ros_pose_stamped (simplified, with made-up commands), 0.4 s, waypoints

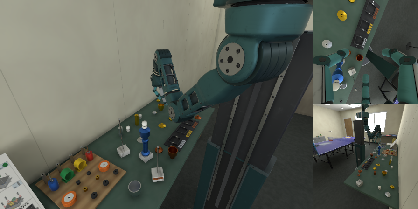R -117 -416 337, -31 21 -93, -13 96 26, 92, tips 0 -55 153, 47 27 153, -47 27 153. Base. Camera 442 102 697, -60 -65 -47, -74 68 1
pose: {position: {x: -0.1166, y: -0.4162, z: 0.3367}, orientation: {x: 0.087, y: -0.978, z: -0.121, w: 0.145}}
gripper: {position: 0.0918}
thumb: {thumb_x: 0.0000, thumb_y: -0.0546, thumb_z: 0.1526}
index: {index_x: 0.0468, index_y: 0.0270, index_z: 0.1528}
middle: {middle_x: -0.0468, middle_y: 0.0270, middle_z: 0.1528}
base: {forward: 0.0000, left: 0.0000, turn_left: 0.000}

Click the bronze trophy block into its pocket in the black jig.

pose: {position: {x: -0.1203, y: -0.4167, z: 0.3368}, orientation: {x: 0.087, y: -0.979, z: -0.121, w: 0.142}}
gripper: {position: 0.0927}
thumb: {thumb_x: 0.0000, thumb_y: -0.0546, thumb_z: 0.1531}
index: {index_x: 0.0468, index_y: 0.0276, index_z: 0.1529}
middle: {middle_x: -0.0468, middle_y: 0.0276, middle_z: 0.1528}
base: {forward: -0.0013, left: 0.0000, turn_left: 0.097}
